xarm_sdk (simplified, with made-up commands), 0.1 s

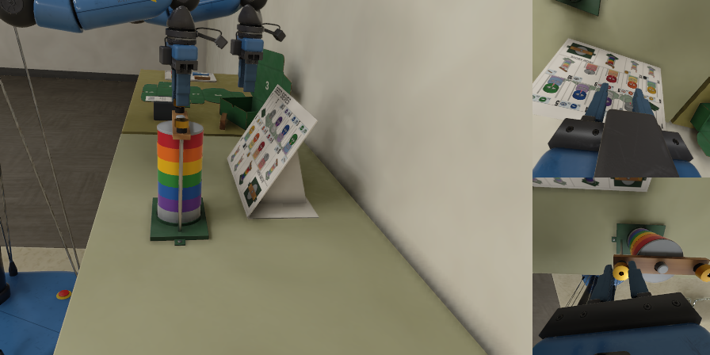R 553 74 273, 0 0 -100, 69 -73 0, 27. L 631 286 283, 0 0 -100, -61 80 0, 46. Base. Camera 1046 -815 513, -27 88 -38, 94 33 9
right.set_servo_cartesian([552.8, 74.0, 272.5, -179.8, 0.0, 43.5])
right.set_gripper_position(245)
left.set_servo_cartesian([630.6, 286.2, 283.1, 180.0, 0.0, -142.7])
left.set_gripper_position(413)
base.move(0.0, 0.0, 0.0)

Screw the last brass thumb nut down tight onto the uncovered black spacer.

right.set_servo_cartesian([553.5, 73.2, 268.7, -180.0, 0.1, 44.2])
right.set_gripper_position(8)
left.set_servo_cartesian([631.5, 286.1, 282.5, 180.0, 0.0, -142.7])
base.move(0.0, -0.1, 0.0)
